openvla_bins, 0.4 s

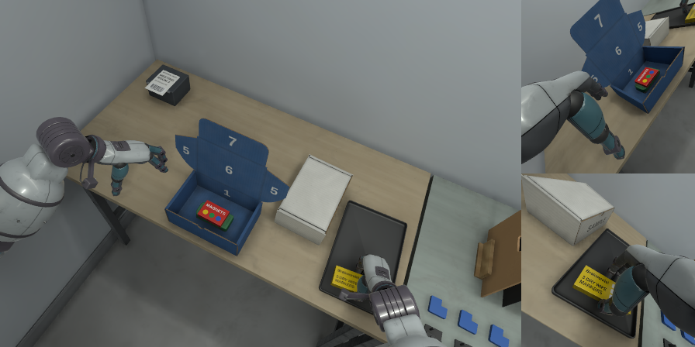R 281 309 972, -9 55 83, 34 -77 54, 51, tips 21 21 153, 30 92 155, 6 93 154. L -333 12 950, -8 54 84, -78 48 -39, 119, tips 21 14 152, 29 -127 154, 5 -130 155. Base. Camera 987, 8 -54 -84

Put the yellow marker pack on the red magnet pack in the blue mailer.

130 103 90 128 128 128 77 128 128 128 128 128 128 128 128 128 128 128 128 128 128 128 255 128 128 128 128 128 128 128 128 128 128 128 128
